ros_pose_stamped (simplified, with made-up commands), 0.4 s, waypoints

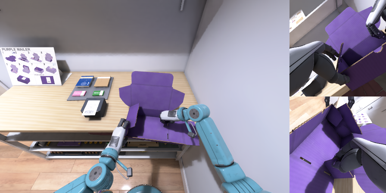R 463 -118 851, 25 0 -97, 30 95 8, 0, tips 16 39 123, 21 52 125, 4 50 124. L 390 92 887, 64 -16 -75, -76 5 -65, 67, tips 16 -6 124, 21 -89 125, 4 -87 125. Base. Head 0 46. Camera 137 -1 1397, 70 0 -72, 0 -100 0
right_pose: {position: {x: 0.4633, y: -0.1176, z: 0.8505}, orientation: {x: 0.157, y: 0.979, z: 0.019, w: 0.126}}
right_gripper: {position: 0.0000}
right_thumb: {thumb_x: 0.0160, thumb_y: 0.0393, thumb_z: 0.1233}
right_index: {index_x: 0.0212, index_y: 0.0516, index_z: 0.1249}
right_middle: {middle_x: 0.0039, middle_y: 0.0499, middle_z: 0.1243}
left_pose: {position: {x: 0.3896, y: 0.0925, z: 0.8870}, orientation: {x: -0.624, y: 0.698, z: -0.289, w: 0.199}}
left_gripper: {position: 0.0671}
left_thumb: {thumb_x: 0.0156, thumb_y: -0.0058, thumb_z: 0.1245}
left_index: {index_x: 0.0214, index_y: -0.0886, index_z: 0.1250}
left_middle: {middle_x: 0.0039, middle_y: -0.0872, middle_z: 0.1255}
base: {forward: 0.0000, left: 0.0000, turn_left: 0.000}
head: {pan: 0.001, tilt: 0.802}

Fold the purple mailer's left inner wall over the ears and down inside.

right_pose: {position: {x: 0.4621, y: -0.1161, z: 0.8376}, orientation: {x: 0.154, y: 0.980, z: 0.019, w: 0.124}}
right_thumb: {thumb_x: 0.0171, thumb_y: 0.0675, thumb_z: 0.1092}
right_index: {index_x: 0.0185, index_y: 0.0287, index_z: 0.1120}
right_middle: {middle_x: 0.0046, middle_y: 0.0433, middle_z: 0.1205}
left_pose: {position: {x: 0.3845, y: 0.1293, z: 0.8923}, orientation: {x: -0.560, y: 0.759, z: -0.321, w: 0.084}}
left_gripper: {position: 0.0652}
left_thumb: {thumb_x: 0.0147, thumb_y: -0.0063, thumb_z: 0.1245}
left_index: {index_x: 0.0231, index_y: -0.0853, index_z: 0.1259}
left_middle: {middle_x: 0.0039, middle_y: -0.0873, middle_z: 0.1255}
base: {forward: 0.0000, left: -0.0001, turn_left: 0.000}
